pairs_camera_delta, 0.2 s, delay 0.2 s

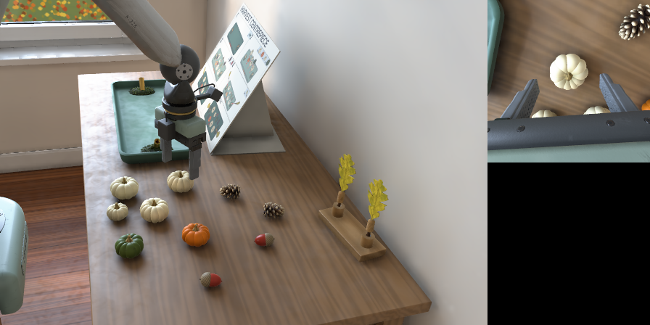R -136 4 1079, -6 85 52, 71 41 -58, 80. Camera 635, 6 -85 -52

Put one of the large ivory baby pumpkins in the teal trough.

position x=-3 y=+34 z=+22 grip=-9
